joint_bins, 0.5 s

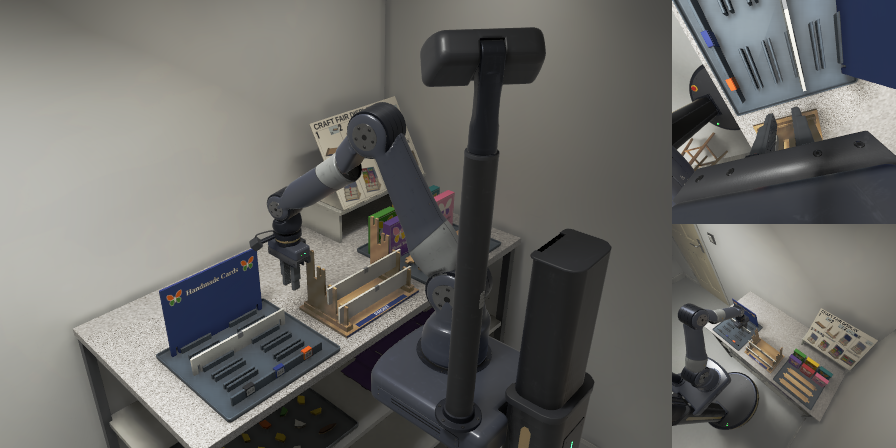R joints -12 38 89 0 53 -78, 501 92 959, 0 0 -100, 100 -1 0, 24. Torso joints 548. Base. Camera -537 931 1821, 64 -62 -46, -70 -71 -2

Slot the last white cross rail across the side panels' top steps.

92 171 84 128 128 164 56 128 128 128 128
